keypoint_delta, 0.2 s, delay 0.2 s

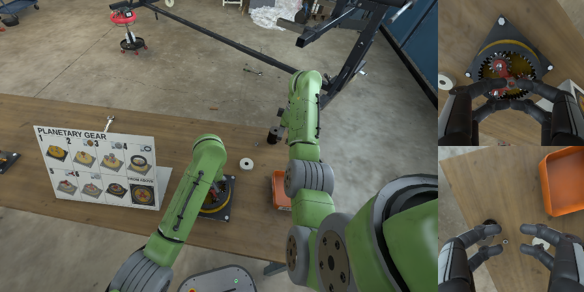R 266 619 518, 0 100 0, -37 0 -93, 27, tips 19 -21 131, 18 21 131, -18 22 131, -18 -21 130. L -43 640 310, -7 99 13, -89 0 -46, 13, tips 18 15 130, 18 -14 131, -18 -8 128, -18 6 128. Base. Head -13 53. Camera 749, 0 80 60, 100 0 0

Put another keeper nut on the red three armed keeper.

R500500500501500504498500496t500500500i500500500m500500500r500500500 L503500496521501515503501492t501495498i500509495m500501499r500499499 B500500500
